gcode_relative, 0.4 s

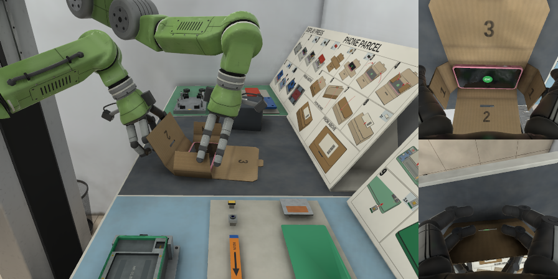R 306 10 851, 42 11 -90, -5 99 10, 42, tips 19 -29 131, 18 29 131, -18 29 130, -18 -29 130. L 448 9 863, -21 0 -98, 0 -100 0, 126, tips 18 101 127, 18 -102 129, -18 -102 129, -18 102 129. Base. Camera 549 -586 1160, -17 89 -42, 98 18 -2

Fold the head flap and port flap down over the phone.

T1 G91 G1 X0.0 Y0.0 Z0.0 A0.0 B0.0 C0.0 S42.8
T2 G91 G1 X0.1 Y0.1 Z-1.0
T2 M100 (thumb) 0.0 -6.2 4.6
T2 M100 (index) 0.0 7.0 4.5
T2 M100 (middle) 0.0 6.4 3.9
T2 M100 (ring) 0.0 -6.5 4.0
